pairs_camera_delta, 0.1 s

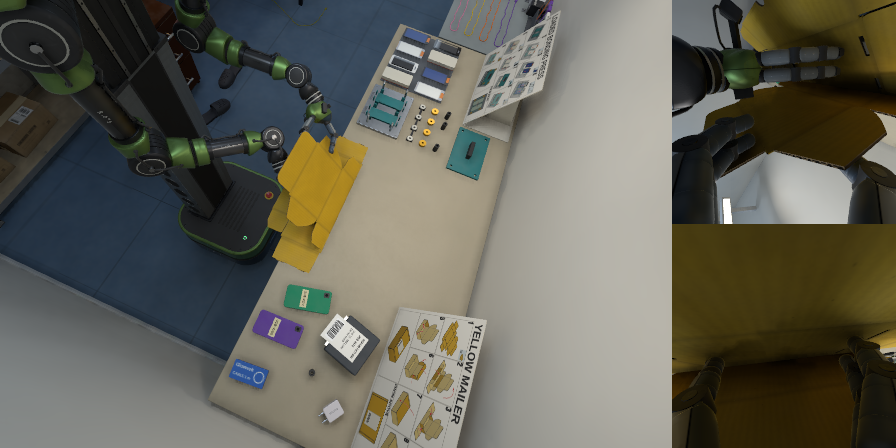R -67 -109 1130, 70 41 58, 27 -91 31, 126, tips 0 -76 145, 12 75 146, -12 70 148. L -53 -252 1061, 2 99 -10, 85 3 53, 66, tips 0 43 146, 12 -40 147, -12 -39 146. Base. Camera 1887, 8 -36 -93

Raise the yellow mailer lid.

R: position x=+0 y=+4 z=+8 rotation rx=+0.7 ry=-0.5 rz=-0.2 grip=-10 thumb thumb_x=+0 thumb_y=+7 thumb_z=+2 index index_x=+0 index_y=-4 index_z=+2 middle middle_x=+0 middle_y=+1 middle_z=+0 | L: position x=-5 y=+0 z=+8 rotation rx=-0.2 ry=-0.2 rz=-0.4 grip=-2 thumb thumb_x=+0 thumb_y=-3 thumb_z=+0 index index_x=+0 index_y=+0 index_z=+0 middle middle_x=+0 middle_y=-2 middle_z=+0 | base forward=+0 left=+0 turn_left=+0.0
